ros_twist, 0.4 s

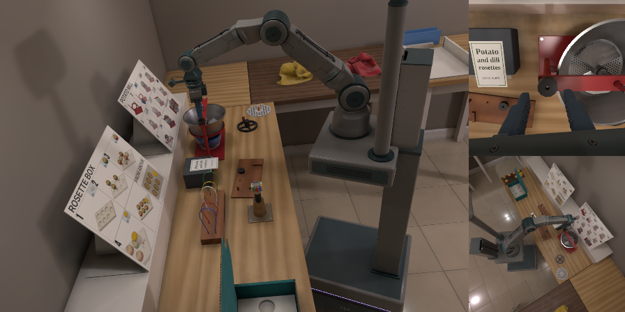R 642 163 245, 0 0 -100, 51 -86 1, 42. Base. Camera -164 1330 995, 41 -71 -58, -90 -42 -13

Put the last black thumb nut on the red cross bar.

twist: {linear: {x: -0.068, y: 0.014, z: 0.003}, angular: {x: -0.01, y: 0.02, z: 0.54}}
gripper: {position: 0.042}
cmd_vel: {linear: {x: 0.000, y: 0.000}, angular: {z: 0.000}}
